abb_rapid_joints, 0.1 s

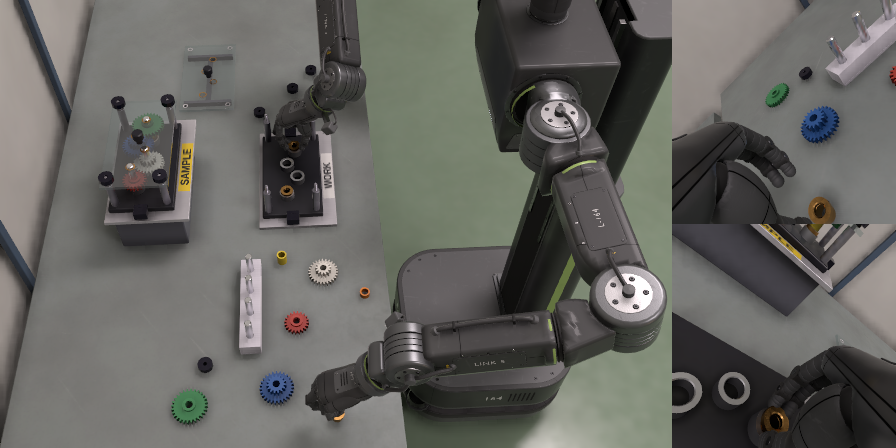R joints 101 21 -120 115 52 -77 120, 483 -48 46, 0 0 -100, 97 -26 0, 17, tips 12 24 105, 20 53 106, 6 53 105, -9 36 47, -18 35 43. L joints 86 100 -100 103 85 -39 5, 426 520 67, 0 -1 -100, -100 0 0, 34, tips 12 -16 105, 20 -63 106, 5 -63 106, -9 -34 55, -18 -33 50. Torso joints 710. Base. Camera 457 1000 1173, -3 -60 -80, -100 5 0
T_ROB_R: MoveAbsJ [100.6,20.6,-120.0,114.6,52.3,-77.2,119.8], vmax, fine, tool0;
T_ROB_R: g_MoveTo 16.7;
T_ROB_R: Set_thumb [12.5,23.7,104.9];
T_ROB_R: Set_index [19.9,52.9,105.7];
T_ROB_R: Set_middle [5.7,53.1,104.9];
T_ROB_R: Set_ring [-8.9,35.7,47.3];
T_ROB_R: Set_little [-18.4,34.8,42.6];
T_ROB_L: MoveAbsJ [86.0,100.1,-100.0,102.9,84.8,-39.4,4.7], vmax, fine, tool0;
T_ROB_L: g_MoveTo 34.5;
T_ROB_L: Set_thumb [12.3,-15.9,104.8];
T_ROB_L: Set_index [20.2,-63.0,105.7];
T_ROB_L: Set_middle [4.9,-62.9,105.7];
T_ROB_L: Set_ring [-8.6,-33.7,55.5];
T_ROB_L: Set_little [-18.3,-32.8,50.4];
Set_torso [710.0];
Set_base [0.0,0.0,0.0];

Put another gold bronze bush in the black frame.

T_ROB_R: MoveAbsJ [101.2,19.9,-120.6,114.2,53.4,-77.3,121.3], vmax, fine, tool0;
T_ROB_R: g_MoveTo 1.5;
T_ROB_R: Set_thumb [14.3,37.8,100.9];
T_ROB_R: Set_index [18.4,44.3,103.0];
T_ROB_R: Set_middle [5.5,48.8,103.6];
T_ROB_R: Set_ring [-9.1,35.9,47.3];
T_ROB_R: Set_little [-18.1,34.8,42.5];
T_ROB_L: MoveAbsJ [86.1,100.1,-99.8,103.1,84.8,-39.7,4.8], vmax, fine, tool0;
T_ROB_L: Set_thumb [12.4,-15.8,104.8];
T_ROB_L: Set_index [20.1,-63.0,105.7];
T_ROB_L: Set_middle [4.9,-63.0,105.7];
T_ROB_L: Set_little [-18.1,-32.8,50.5];
Set_torso [708.6];
Set_base [0.0,-0.1,0.0];
